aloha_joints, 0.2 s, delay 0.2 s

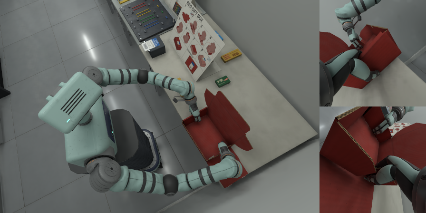R joints 50 28 4 66 95 -107 -48, 619 -261 870, 28 0 -96, 13 99 3, 0, tips 10 34 104, 17 43 104, 4 45 104. L joints 59 19 -37 77 91 -78 -11, 541 -43 869, 3 -13 -99, -20 97 -13, 16, tips 13 -29 103, 18 -58 105, 4 -58 104. Torso joints 229. Base. Camera 350 -337 1859, 1 40 -92, 95 -29 -11
[1.033, 0.336, -0.654, 1.340, 1.584, -1.353, -0.190, 0.20, 0.013, -0.029, 0.103, 0.018, -0.058, 0.105, 0.004, -0.058, 0.104, 0.868, 0.495, 0.065, 1.151, 1.650, -1.868, -0.836, 0.00, 0.010, 0.034, 0.104, 0.017, 0.043, 0.104, 0.004, 0.045, 0.104, 0.229, 0.000, 0.000, 0.000]

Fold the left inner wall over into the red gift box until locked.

[1.026, 0.332, -0.655, 1.331, 1.580, -1.346, -0.204, 0.03, 0.014, -0.036, 0.101, 0.017, -0.049, 0.103, 0.004, -0.055, 0.104, 0.871, 0.494, 0.066, 1.147, 1.648, -1.867, -0.838, 0.00, 0.018, 0.065, 0.086, 0.016, 0.024, 0.094, 0.004, 0.031, 0.096, 0.229, 0.000, 0.000, 0.000]
